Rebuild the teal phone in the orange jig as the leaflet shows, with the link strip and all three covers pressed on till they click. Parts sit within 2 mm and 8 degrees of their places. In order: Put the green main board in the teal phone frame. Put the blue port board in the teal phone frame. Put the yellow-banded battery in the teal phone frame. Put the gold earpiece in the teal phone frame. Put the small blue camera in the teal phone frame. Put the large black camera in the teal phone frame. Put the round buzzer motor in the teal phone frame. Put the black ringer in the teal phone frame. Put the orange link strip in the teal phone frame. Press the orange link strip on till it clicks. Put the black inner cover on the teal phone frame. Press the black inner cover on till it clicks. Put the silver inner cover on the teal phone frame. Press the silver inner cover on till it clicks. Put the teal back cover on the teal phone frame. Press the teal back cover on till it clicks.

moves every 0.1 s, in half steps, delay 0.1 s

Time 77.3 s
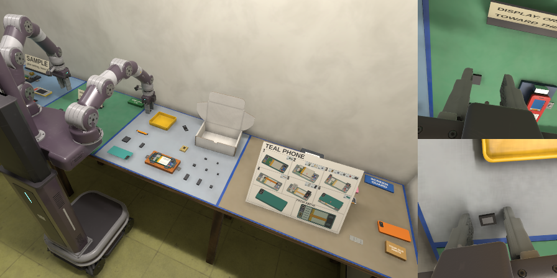C541 R422748594500600500470500404043e404648542 L297718599500600500592500460040e294608551

hold
hold
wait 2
R500488498502496500500
R500474496502490500500
R499456484500484500500
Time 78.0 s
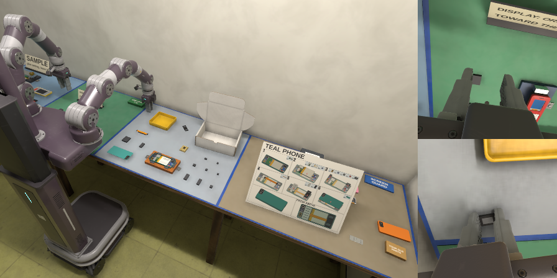C541 R423747594500600500473500404020e404647542 L297718599500600500592500460040e294608551

R496446466500478500500
R492454429500472500500
R490468397498468500500
R488484381498466500500
R489496375498464500500
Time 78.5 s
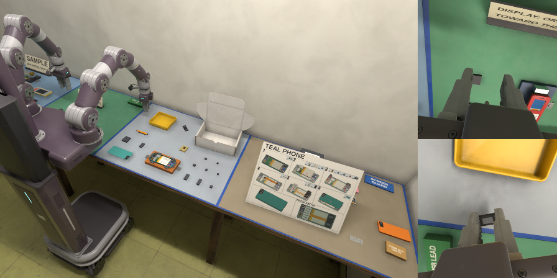C541 R421736577500600501498501400020e403630533 L297718599500600500592500460040e294608551

R493498373498466500500
R499498374498466500500
R515500377498466500500
R531500377496466500500
R550500385496466500500
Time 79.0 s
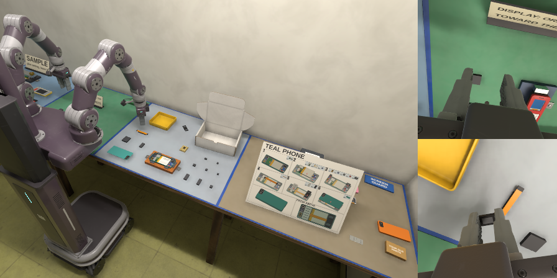C541 R422736543500600501530501405020e405616518 L297718599500600500592500460040e294608552

R566500393498466500500
R572500398498466500500
R576500400498466498500
R578500398498466498500
R578500398498464498500
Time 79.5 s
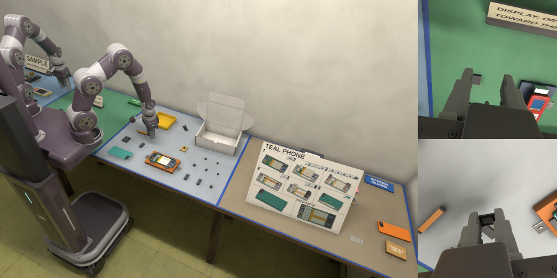C541 R441736515500600501559501420020e418613501 L297718599500600500592500460040e294609552

R578500400496464498500
R578500400496466498500
R575500402498466498500
R571500408498466500500
R558504423496470498500
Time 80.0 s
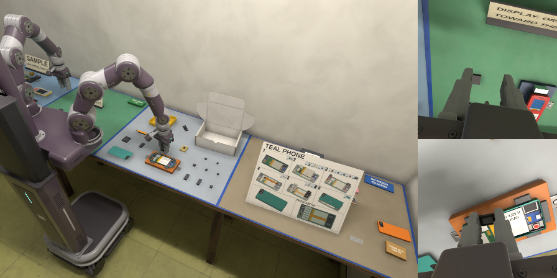C541 R462736489499600501583501444020e430616483 L297718599500600500592500460040e294609552

R545508440498474498500
R528510463498482498500
R513512481498490498500
hold
R498500496498498500500
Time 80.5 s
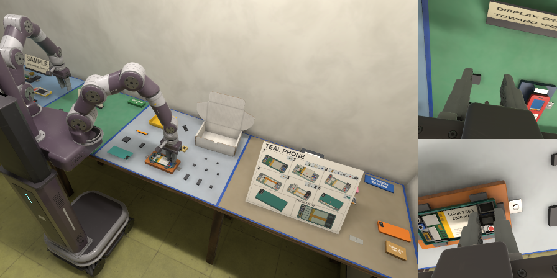C541 R471739478500600501591500459020e436620475 L297718599500600500592500460040e294609552

R498498498
hold
hold
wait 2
R496498500
hold
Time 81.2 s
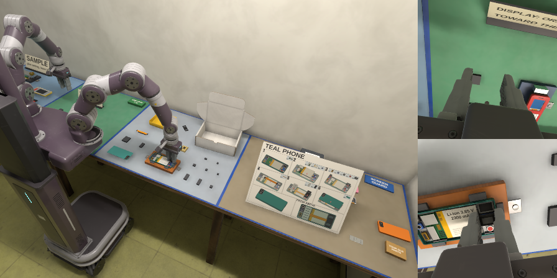C541 R471739478500600500592500460020e437621475 L297718599500600500592500460040e294609552

hold
hold
R500502504
R501504510
R502508508
R502508506
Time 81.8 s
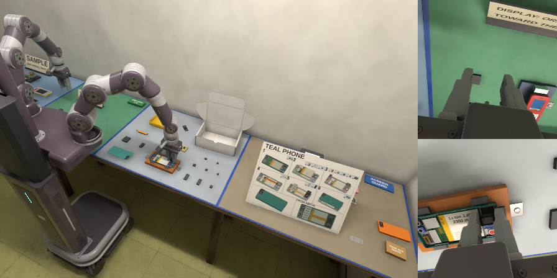C541 R471740479500600500592500460020e437621476 L297718599500600500592500460040e294609552

R500506502
R500504500
hold
R498498498
hold
hold
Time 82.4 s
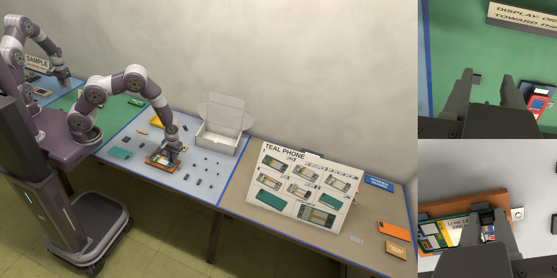C541 R471742480500600500592500460020e438623476 L297718599500600500592500460040e294609552

R498498500500500500504
hold
hold
R498498498
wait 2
R498488498
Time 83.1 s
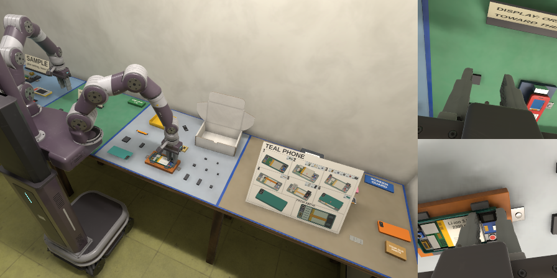C541 R471742480500600500592500460024e438623476 L297718599500600500592500460040e294609552

R496476502502500500512
R481474519
R464476538500500500511
R445484561
R430492578500500500511e471476552 Le500502500
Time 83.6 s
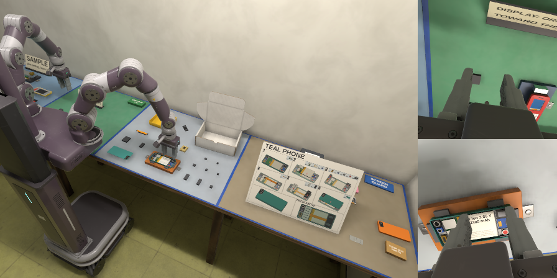C541 R466736486500600500592500460047e434618479 L297718599500600500592500460040e294609552

R423496584
R423498586502500500511
R421498588
R421498588502500502511
R421498588
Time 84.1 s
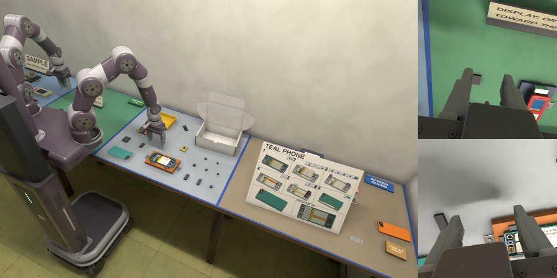C541 R445736510501600499592499460080e424614495 L297718599500600500592500460040e294609552

R423498586502500502511
R423502584
R428506580
R440512567
R457518548
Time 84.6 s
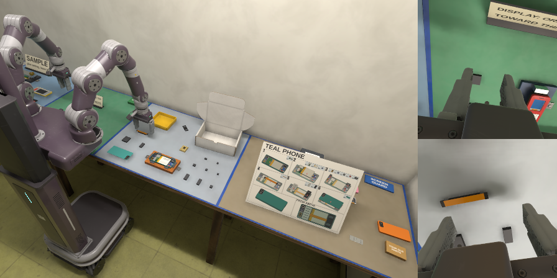C541 R425737533501600499592499460091e411614511 L297718599500600500592500460040e294609551

R477520527
R491518510
R498510502
hold
hold
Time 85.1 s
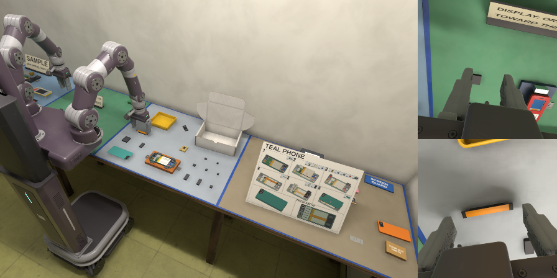C541 R421741538500600500591500460091e408618517 L297718599500600500592500460040e294609551

R498508500
R498518500
R500522500
R500520500
R500514498
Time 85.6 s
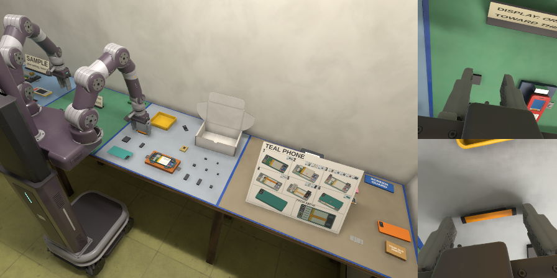C541 R421745538500600500592500460091e409621519 L297718599500600500592500460040e294609551

R500508498500498500500
hold
hold
R500498498500500500483
hold
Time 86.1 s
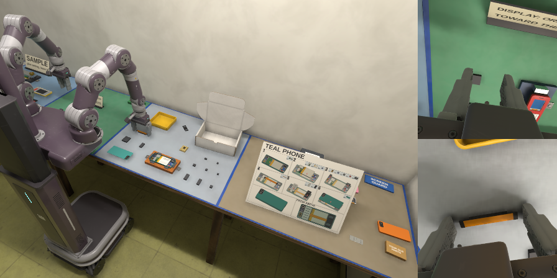C541 R421747538500600500592500460091e410623520 L297718599500600500592500460040e294609551

hold
hold
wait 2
R498490500
R500478498
R507460488
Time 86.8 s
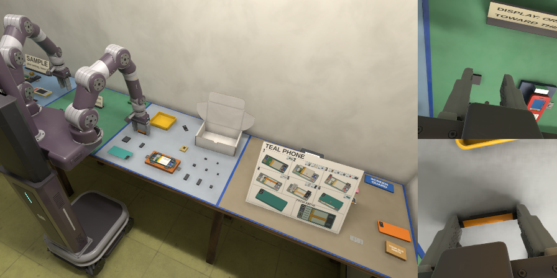C541 R421746538500600500592500460076e410622520 L297718599500600500592500460040e294609551

R515450475
R531456448
R548470425
R559484411
R561494405
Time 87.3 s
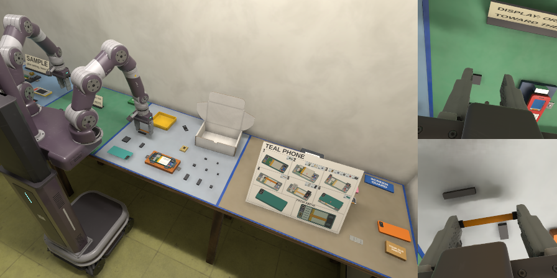C541 R429735525499600500592501461076e412613508 L297718599500600500592500460040e294609551

R561500405
R561500405
R563500403
R563500403
R559502407498500498500
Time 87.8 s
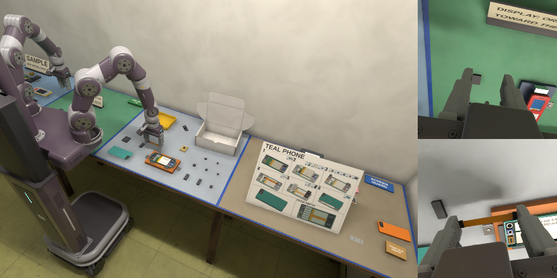C541 R447735500499600501592501461076e423612491 L297718599500600500592500460040e294609551

R555504413
R546508426
R535512442
R522514465
R509514484
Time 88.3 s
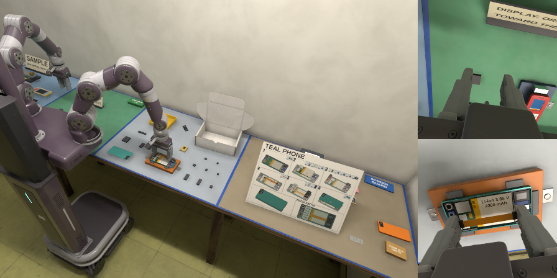C541 R459737480499600501592501461076e431616477 L297718599500600500592500460040e294609552

hold
hold
hold
R500508500
R500516500
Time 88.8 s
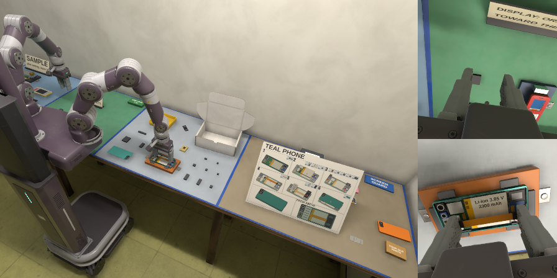C541 R460739480500600500592500461076e433617476 L297718599500600500592500460040e294609552

R500512500
R500506498
hold
hold
R498498500
hold
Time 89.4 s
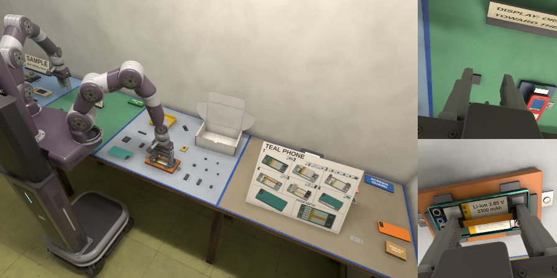C541 R460742480500600500592500461076e435620476 L297718599500600500592500460040e294609552

R498498500500500500504
hold
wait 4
R498494498
R498490498500500500497
hold
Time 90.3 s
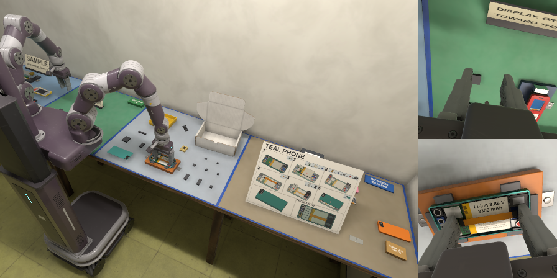C541 R460742480499600500592500461080e435619476 L297718599500600500592500460040e294609552

R500496500
R500496500500500500487
R498498498
hold
hold
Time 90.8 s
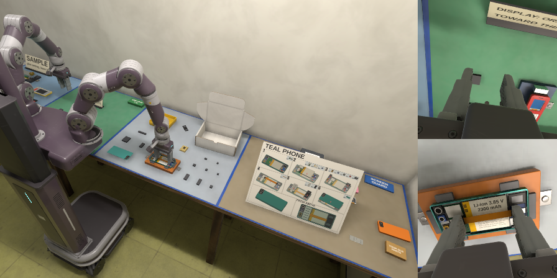C541 R460741480499600500592500461064e434619476 L297718599500600500592500460040e294609552

R498502500
R498504500
R498504500
R498504498
R498506498
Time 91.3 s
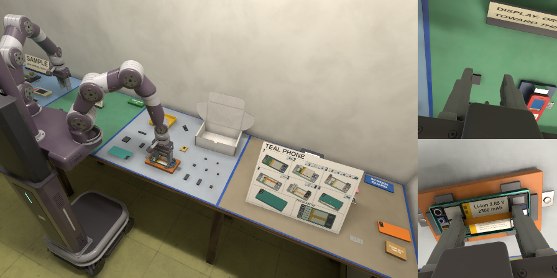C541 R460742480499600500592501461064e435619477 L297718599500600500592500460040e294609552

R498510498
R498512498
hold
hold
R498504498
R498494498
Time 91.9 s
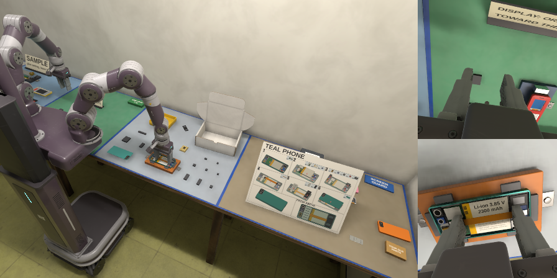C541 R460742480500600500592500461064e435620476 L297718599500600500592500460040e294609552

R498484498500498500500
R500476502500492498500
R505472524500486500500
R513472551500480500493
R526480580500474500500
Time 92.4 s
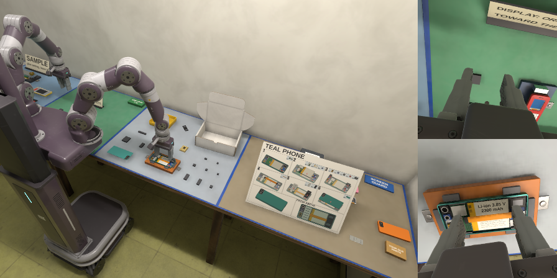C541 R461737484500600500595500468062e432617478 L297718599500600500592500460040e294609551

R531490600500472500497
R534496610502470500500
R534498614502470500496
R536498614502470500500
R536498614502470500497
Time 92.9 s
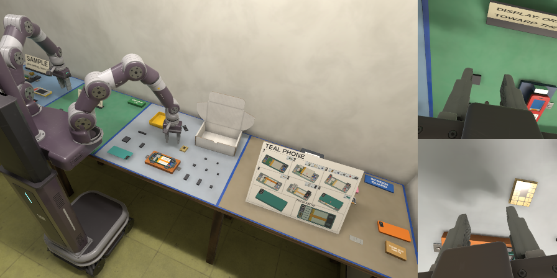C541 R470735512500600499600500495050e433620494 L297718599500600500592500460040e294609551

R534498616502470500500
R534500614502470498497
R534504610502470498500
R532510604504470500500
R524522581504474500500
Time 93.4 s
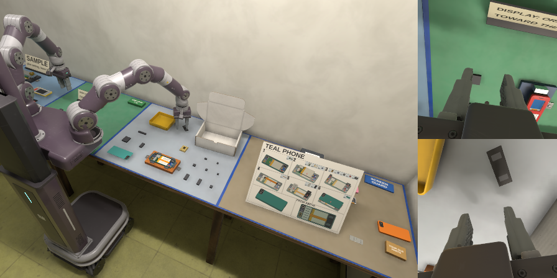C541 R480736544499600499597501524044e436633510 L297718599500600500592500460040e294609551

R517532555502478498500
R509530527502484498500
R504522508502490498500
R500510500
hold
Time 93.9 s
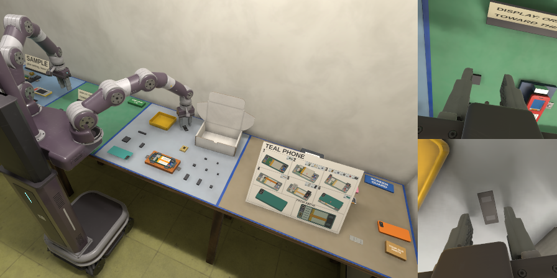C541 R483743554500600499592501539044e438647518 L297718599500600500592500460040e294608551

hold
R500508500500500500482
R500518502500498500500
R500520504
R500518502
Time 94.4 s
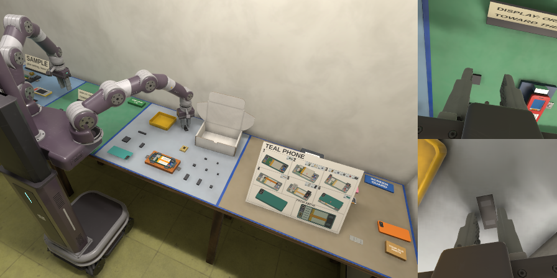C541 R483746555500600499592500540026e438650518 L297718599500600500592500460040e294609551

R500514500502498500500
R498508498
R498502498
hold
hold
R498502498500500500497
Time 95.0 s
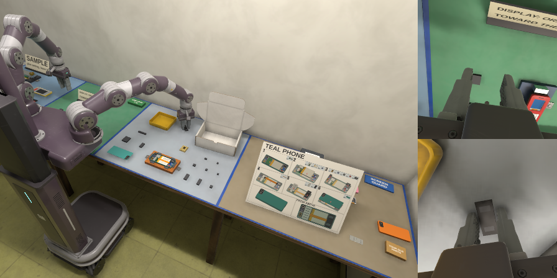C541 R483748555500600500591500541026e439652519 L297718599500600500592500460040e294609551

hold
hold
R498502498500500500497
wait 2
R498506498
R498510498
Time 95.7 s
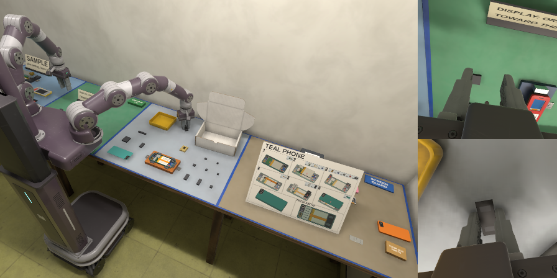C541 R483748555500600500591500541021e439652519 L297718599500600500592500460040e294609551

hold
R498508498
R498498498
R498488498
R498486498
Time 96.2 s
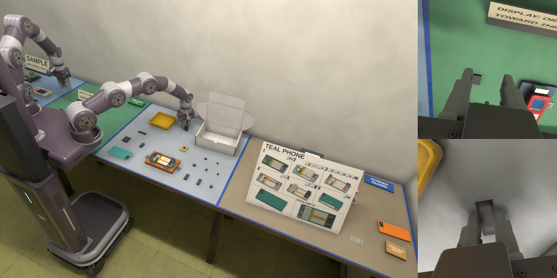C541 R483748555500600500591500541021e439653519 L297718599500600500592500460040e294609551

hold
hold
hold
hold
R500488498500502500500
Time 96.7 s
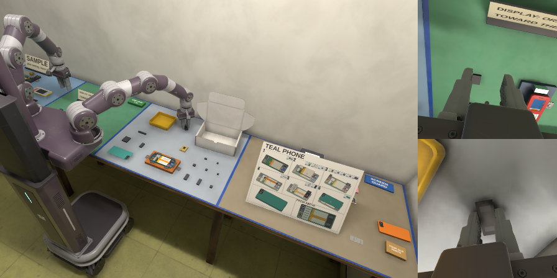C541 R483747555500600500591500541021e439651518 L297718599500600500592500460040e294609551

R498474496500508500500
R495456482500514500500
R492448464500520500500
R488456429500526500500
R482472397500530500500
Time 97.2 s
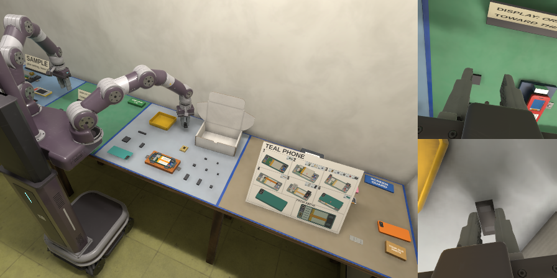C541 R483738549500600500596500529021e437642515 L297718599500600500592500460040e294609551

R479486379500530500500
R477496375498530502500
R477500375498530502500
R477500375498530502500
R477498375498530500500
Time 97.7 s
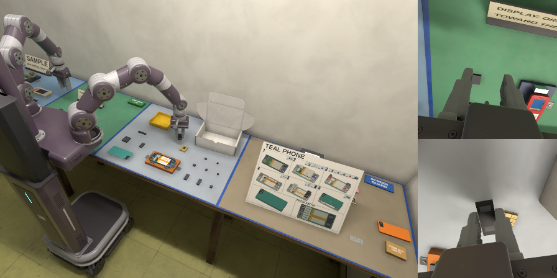C541 R477735517500600501600500500021e436626498 L297718599500600500592500460040e294609551

R477498377498530500500
R477500379498532502500
R480502385498530502500
R483506403498526500500
R486510427498524500500
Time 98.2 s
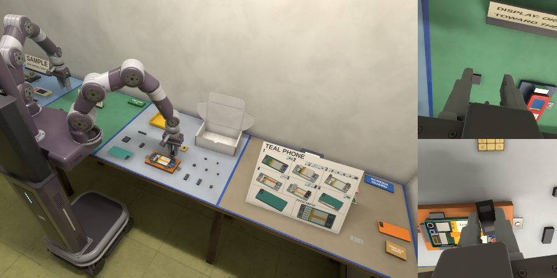C541 R472736484500600501596501472021e435619480 L297718599500600500592500460040e294609551

R491512453498518500500
R495514478498510500500
R496508492
hold
hold
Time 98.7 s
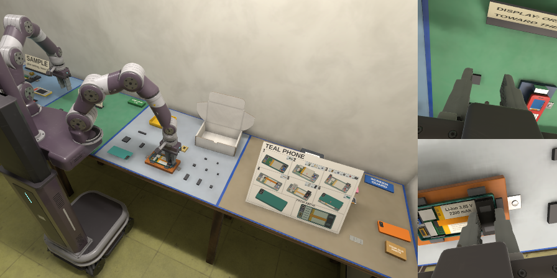C541 R470739476500600500592500461021e436620473 L297718599500600500592500460040e294609552

R498506498
R498514498
R498512498
R498506498
hold
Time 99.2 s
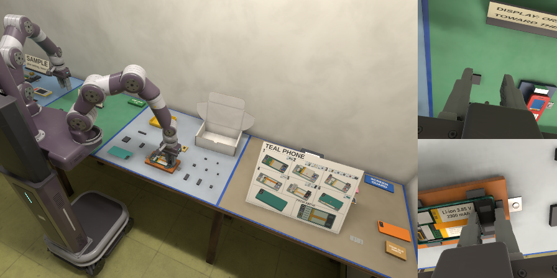C541 R470741476500600500592500461021e437622473 L297718599500600500592500460040e294609552

hold
hold
R498498500500502500504
hold
R498498498500500500500
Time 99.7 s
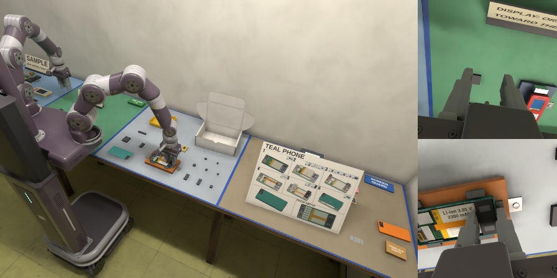C541 R470741476500600500592500460025e437622473 L297718599500600500592500460040e294609552

R498498498
hold
hold
R498494500
R498492500500500500497
R498492500
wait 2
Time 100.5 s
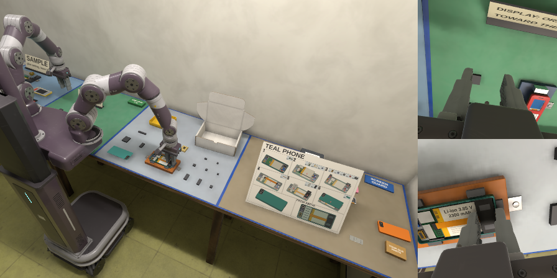C541 R470740476500600500592500460022e437622474 L297718599500600500592500460040e294609552

R498498498500500500477
hold
hold
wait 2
R498500498
R498502498
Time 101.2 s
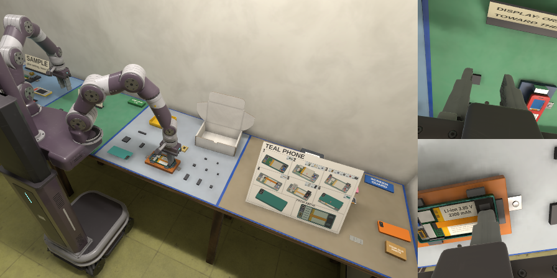C541 R470740476500600500592500460000e437622474 L297718599500600500592500460040e294609552

R498504500
R498504500
R498506498
R498508498
R498512498
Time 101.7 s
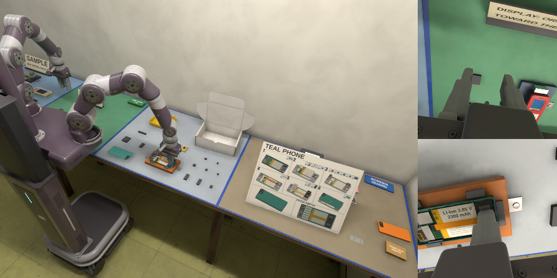C541 R470741476500600500592500460000e438622474 L297718599500600500592500460040e294609552

R498516498
R498520500
R498522498
R498524498
hold
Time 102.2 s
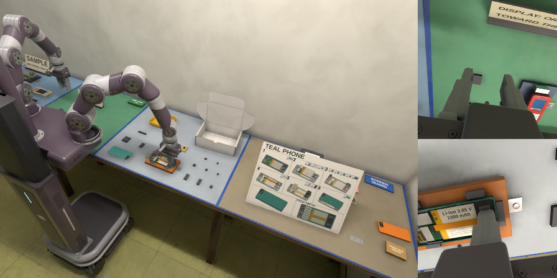C541 R470742476500600500592499460000e438623474 L296718599501600500592500460040e294609552

hold
R498510498
R498496498
R498490500
R498484500
R496474498
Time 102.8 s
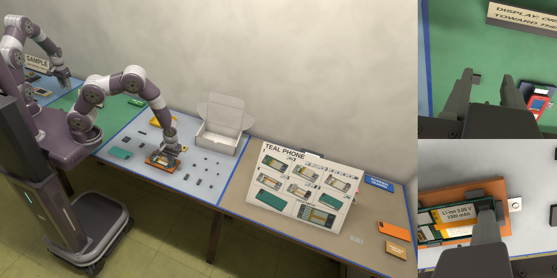C541 R470741476499600500592500460000e437622474 L297718599500600500592500460040e294609551

R496468498500500500540
R498476500
R500486500
hold
hold
